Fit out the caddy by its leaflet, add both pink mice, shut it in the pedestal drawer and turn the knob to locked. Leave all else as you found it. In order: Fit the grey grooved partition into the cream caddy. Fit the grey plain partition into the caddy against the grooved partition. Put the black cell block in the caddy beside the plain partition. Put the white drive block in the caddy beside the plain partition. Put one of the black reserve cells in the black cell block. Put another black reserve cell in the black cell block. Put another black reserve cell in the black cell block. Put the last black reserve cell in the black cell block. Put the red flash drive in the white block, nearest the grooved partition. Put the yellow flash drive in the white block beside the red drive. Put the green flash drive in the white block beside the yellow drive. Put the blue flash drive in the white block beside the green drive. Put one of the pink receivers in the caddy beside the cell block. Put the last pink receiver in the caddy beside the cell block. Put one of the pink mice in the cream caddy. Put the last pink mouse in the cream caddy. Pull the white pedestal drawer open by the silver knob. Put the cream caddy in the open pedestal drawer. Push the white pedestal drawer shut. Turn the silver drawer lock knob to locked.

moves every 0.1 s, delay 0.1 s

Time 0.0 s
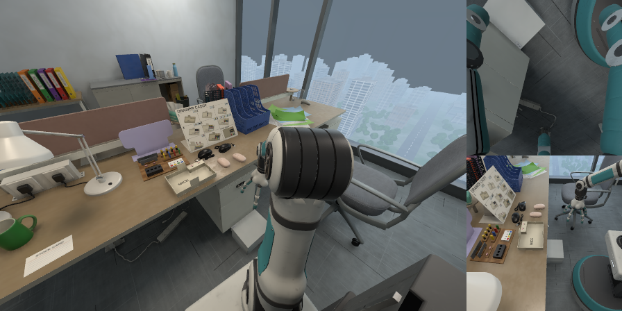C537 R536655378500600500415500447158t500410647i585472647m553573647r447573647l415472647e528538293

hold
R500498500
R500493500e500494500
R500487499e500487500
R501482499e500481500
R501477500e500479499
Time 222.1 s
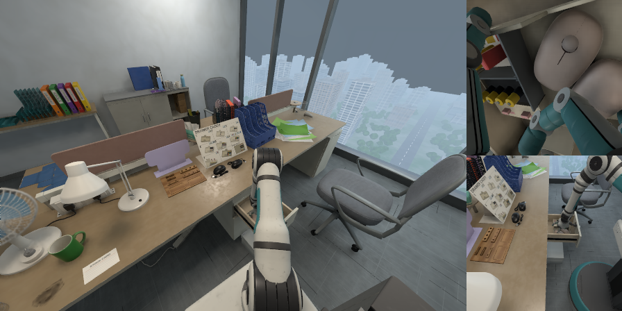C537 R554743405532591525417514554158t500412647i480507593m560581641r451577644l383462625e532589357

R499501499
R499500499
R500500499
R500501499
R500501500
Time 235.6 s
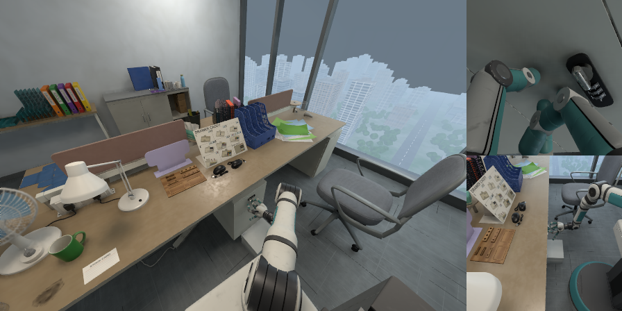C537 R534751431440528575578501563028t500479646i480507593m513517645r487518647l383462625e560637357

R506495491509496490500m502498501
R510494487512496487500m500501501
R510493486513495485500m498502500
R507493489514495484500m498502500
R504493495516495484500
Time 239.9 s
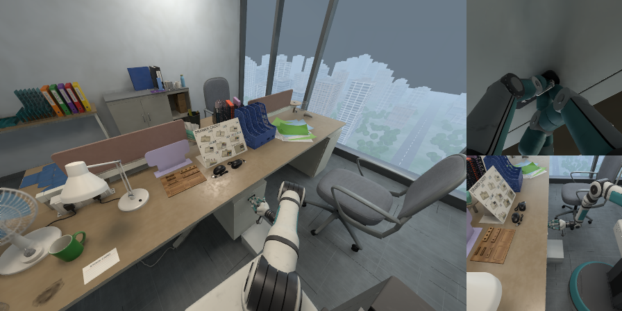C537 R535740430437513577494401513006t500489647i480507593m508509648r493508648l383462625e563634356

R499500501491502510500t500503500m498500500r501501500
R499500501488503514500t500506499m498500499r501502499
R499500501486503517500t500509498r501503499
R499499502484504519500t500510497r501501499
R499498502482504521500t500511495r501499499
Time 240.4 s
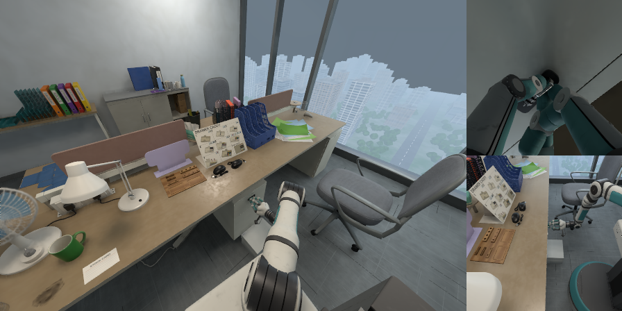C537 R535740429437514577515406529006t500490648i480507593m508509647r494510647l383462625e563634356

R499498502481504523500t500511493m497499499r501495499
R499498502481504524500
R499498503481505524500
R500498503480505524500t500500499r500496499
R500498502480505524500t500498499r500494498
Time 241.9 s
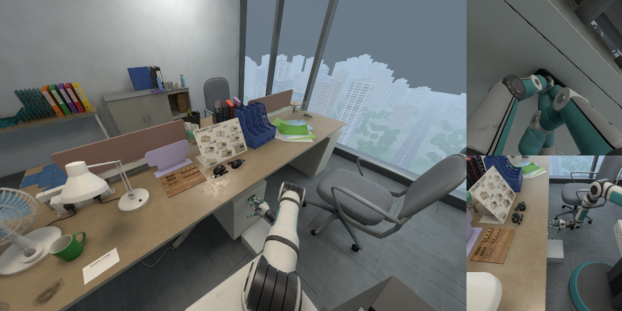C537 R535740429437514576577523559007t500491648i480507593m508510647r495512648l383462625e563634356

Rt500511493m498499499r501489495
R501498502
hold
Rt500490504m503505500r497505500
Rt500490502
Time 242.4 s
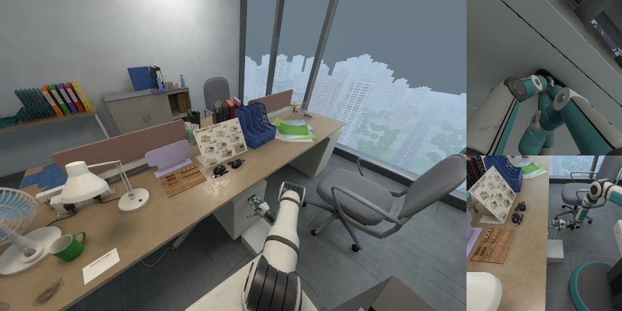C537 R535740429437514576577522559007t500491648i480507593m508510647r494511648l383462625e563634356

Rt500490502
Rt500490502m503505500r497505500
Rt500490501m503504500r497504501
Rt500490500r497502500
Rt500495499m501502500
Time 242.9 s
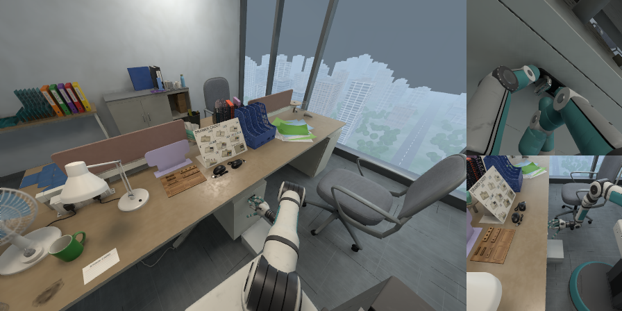C537 R536740429438514577578522559028t500476651i480507593m512516646r490518648l383462625e563634356

Rt500502497r498500499
R500499499t500506497
Rt500506497
Rr499500500
hold
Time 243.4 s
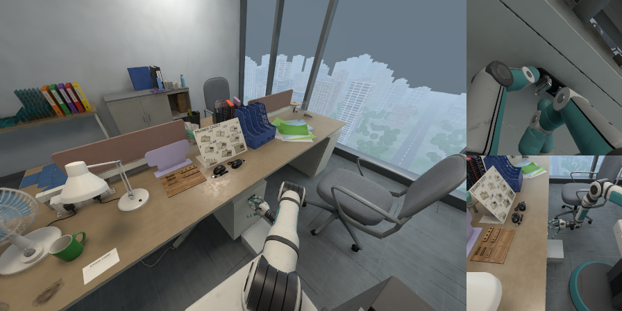C537 R536740429438514577578523559027t500479647i480507593m513518646r488518647l383462625e563634356

hold
R507498490
R515496480499500499500
R523497471497500497500
R527499467495499496500
R524499469495499496500
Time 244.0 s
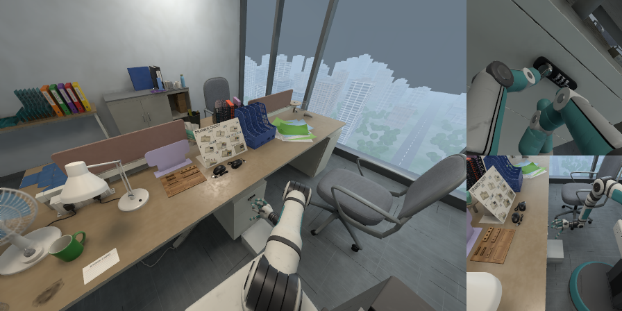C537 R542740422438517577578522558027t500479647i480507593m513518646r487518647l383462625e569630353

R519499476496500496500
R510499486
hold
hold
hold
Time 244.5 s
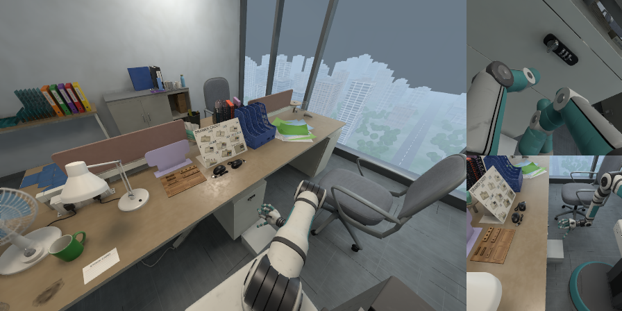C537 R550740412439524575579522557027t500479647i480507593m513518646r487518647l383462625e577625348

hold
hold
hold
hold
hold
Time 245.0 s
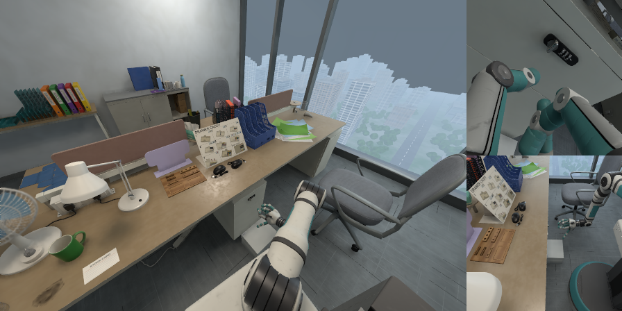C537 R550740412439525575579522557027t500479647i480507593m513518646r487518647l383462625e577625348

hold
hold
hold
hold
hold
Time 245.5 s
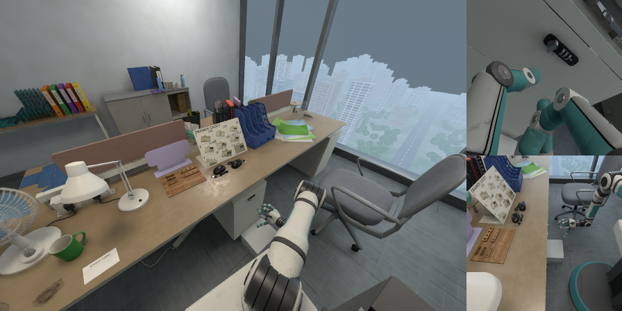C537 R550740412439525575579522557027t500479647i480507593m513518646r487518647l383462625e577625348

done
